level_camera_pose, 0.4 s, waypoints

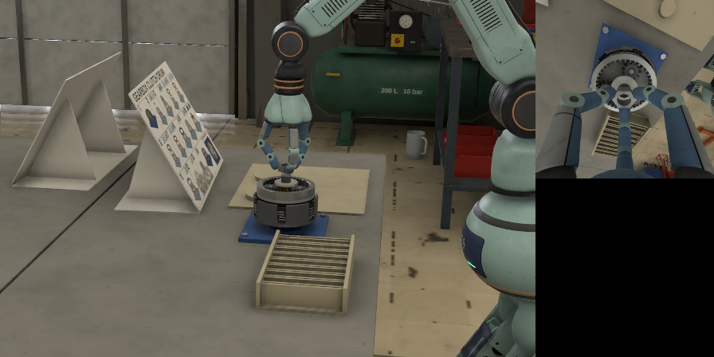R 46 505 1757, 0 100 0, 96 0 -28, 27, tips 0 -23 146, 18 11 146, -18 10 146. Base. Camera 644, 0 29 96, 100 -1 0
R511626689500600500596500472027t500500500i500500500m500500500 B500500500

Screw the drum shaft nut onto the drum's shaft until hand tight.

R511628689499600501596501472012t500503499i497498499m503498499
